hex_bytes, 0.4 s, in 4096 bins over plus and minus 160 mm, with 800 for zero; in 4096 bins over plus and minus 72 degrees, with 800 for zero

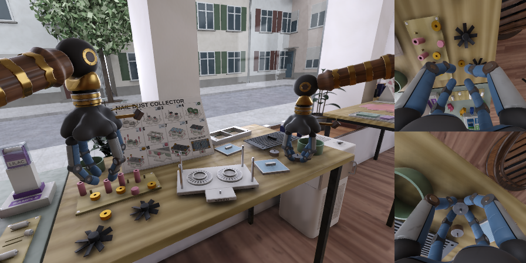R 398 359 706, 1 100 -1, -97 0 -25, 33, tips 0 -25 179, 27 0 179, 0 28 180, -27 0 179. L -260 242 436, 0 100 -1, 90 0 -43, 36, tips 0 27 179, 28 0 179, 0 -28 179, -28 0 179. Base. Camera 378, -2 31 95, 100 6 0

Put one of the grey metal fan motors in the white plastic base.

80C82970D800800800E7E8008157F17E58007EC8017EC7F281C8017EE800800800800800800D06800800800800800800800800800800800800800800800
